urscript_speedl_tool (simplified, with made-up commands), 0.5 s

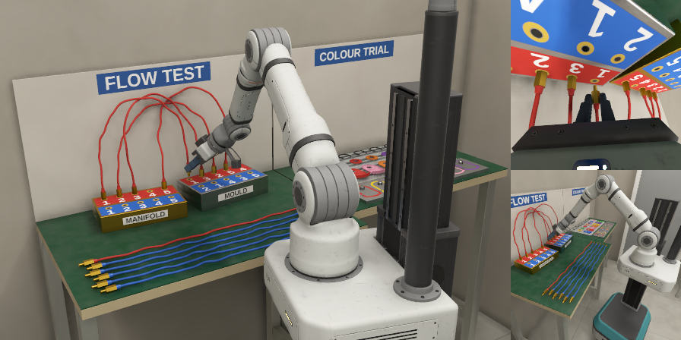R -214 629 1719, -68 67 31, -41 0 -91, 14. Base. Camera 1532, -1 35 94, 100 2 0

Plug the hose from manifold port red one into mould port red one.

speedl(in_tool([0.020, -0.001, 0.013, -0.01, -0.04, 0.01]), a=5)
rq_move(254)
set_base([0.000, 0.000, 0.000])
